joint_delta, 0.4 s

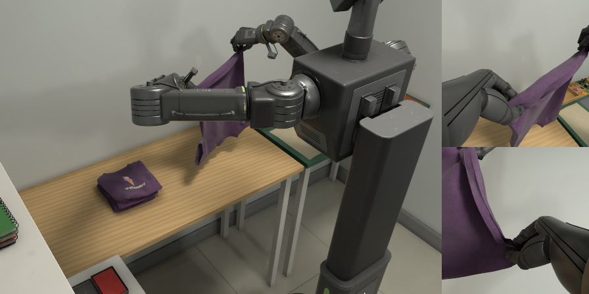R joints 43 20 -32 113 20 -77 -18, 600 -81 482, 60 -21 -77, 57 78 23, 0, tips 15 37 103, 16 49 106, 3 47 105, -10 41 102, -23 43 92. L joints 89 58 -110 103 114 -11 31, 549 128 399, -9 -77 -63, -99 12 -1, 0, tips 13 -34 103, 16 -46 105, 3 -45 104, -10 -42 103, -23 -44 92. Torso joints 939. Base. Camera -595 901 1181, 64 -49 -59, -59 -81 3

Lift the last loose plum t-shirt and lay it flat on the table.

R493565511523601505634500t500515493i500486495m501495498l500500500 L678457355535296459681500t502484493i500510496m500503499r500499500l500499500 B500500500
